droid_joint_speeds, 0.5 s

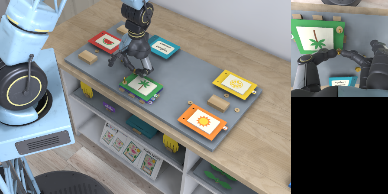R joints -21 31 9 132 -5 18 -88, 454 241 50, -5 4 -100, -53 85 6, 10, tips 0 -19 157, 30 100 173, 0 14 161, -30 111 168. Torso joints 510. Camera 183 -741 973, 21 66 -72, 95 -31 0

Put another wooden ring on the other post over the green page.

[-0.01, 0.03, -0.01, 0.00, -0.01, -0.02, 0.01, 1.00, 0.000, 0.000, 0.000, 0.000, 0.000, 0.000, 0.000, 0.000, 0.000, 0.000, 0.000, 0.000, 0.000]
